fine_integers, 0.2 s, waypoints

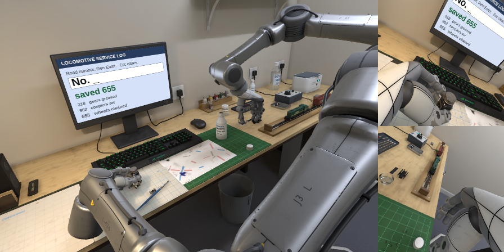R 488 49 146, 0 0 -100, -20 -98 0, 44, tips 14 21 134, 26 81 135, 7 81 135, -11 44 71. L 547 539 74, 29 -86 -42, -95 -32 0, 19, tips 15 -32 134, 26 -66 136, 8 -67 136, -11 -47 60. Camera -21 658 505, 76 -48 -44, -56 -83 -8
48825,4855,14648,-31221,3174,76,4390,1366,2065,13406,2591,8080,13501,666,8068,13543,-1066,4373,7120,54669,53928,7416,18042,-12906,11544,1852,1544,-3173,13435,2606,-6578,13568,764,-6713,13585,-1121,-4651,6018

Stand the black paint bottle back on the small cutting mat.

48842,4800,12905,-31326,-2006,-40,4392,1333,2078,13404,2594,8149,13549,666,8071,13540,-1068,4386,7091,55304,59182,6866,18973,-12131,12056,369,1139,-5703,12603,2405,-5460,13214,649,-5542,13108,-1118,-4595,6043
